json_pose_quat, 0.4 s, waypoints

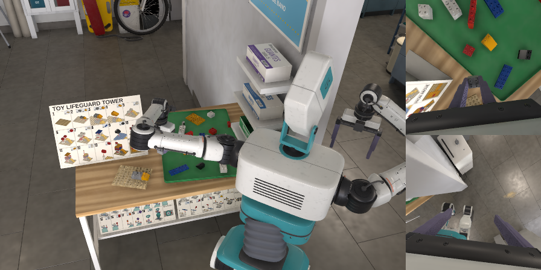R 330 -174 303, 0 0 -100, 0 -100 0, 128. L 193 626 74, 0 1 -100, -4 -100 -1, 30. Base. Camera -895 -132 1246, 69 34 -64, 46 -89 2
{"right": {"position": [0.330, -0.174, 0.303], "rotation": [0.001, -1.000, 0.000, 0.001], "gripper": 0.128}, "left": {"position": [0.193, 0.626, 0.074], "rotation": [0.005, -1.000, 0.022, -0.002], "gripper": 0.030}, "base": [0.000, 0.000, 0.000]}

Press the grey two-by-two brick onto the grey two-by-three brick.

{"right": {"rotation": [0.001, -1.000, 0.000, 0.000]}, "left": {"position": [0.085, 0.646, 0.070], "rotation": [0.000, -0.995, -0.101, -0.002], "gripper": 0.000}}
